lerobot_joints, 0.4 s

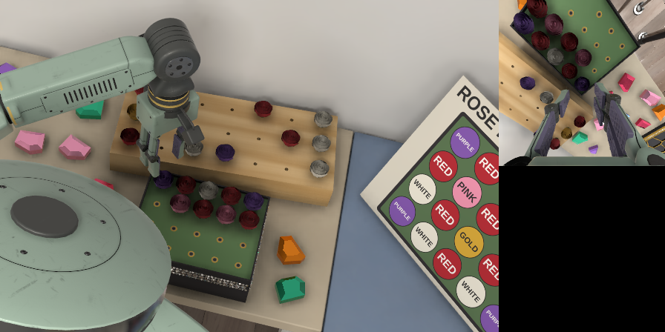R joints -87 108 67 117 63 101 75, 575 151 155, 0 -1 -100, -93 37 0, 42. Torso joints 535. Base. Camera -137 -300 1261, 56 23 -79, 54 -83 13
{"j1.pos": -87.2, "j2.pos": 107.8, "j3.pos": 66.9, "j4.pos": 117.4, "j5.pos": 62.7, "j6.pos": 100.7, "j7.pos": 75.0, "grip.pos": 35, "t1.pos": 534.9, "forward.pos": 0.0, "left.pos": 0.0, "turn_left.pos": 0.0}

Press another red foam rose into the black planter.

{"j1.pos": -86.8, "j2.pos": 106.0, "j3.pos": 71.3, "j4.pos": 105.5, "j5.pos": 69.0, "j6.pos": 102.6, "j7.pos": 86.0, "grip.pos": 35, "t1.pos": 534.9, "forward.pos": -0.1, "left.pos": 0.1, "turn_left.pos": 0.0}
